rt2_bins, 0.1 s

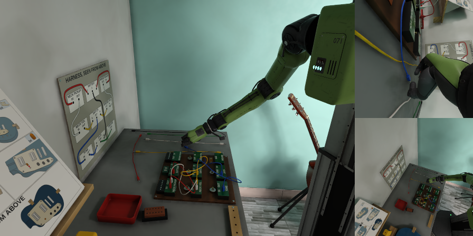R 374 -533 818, 48 -56 -67, 81 57 11, 13, tips 17 27 107, 17 66 108, 6 44 74, -10 40 66. Base. Camera 635 501 1412, -19 -90 -38, -98 22 -2

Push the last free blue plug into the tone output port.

0 128 128 124 128 128 128 222 128 128 128 128 128 128 128 128 128 128 128 128 128 128 128
